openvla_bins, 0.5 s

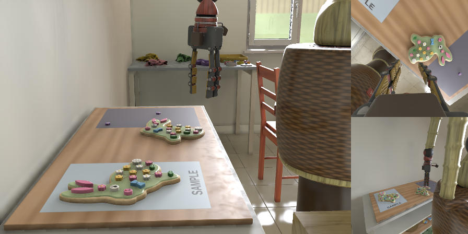R 79 -83 1070, -3 96 27, -75 -20 63, 56. Base. Camera 353, -1 -97 -25

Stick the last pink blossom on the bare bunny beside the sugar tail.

136 106 121 125 129 124 237 128 128 128
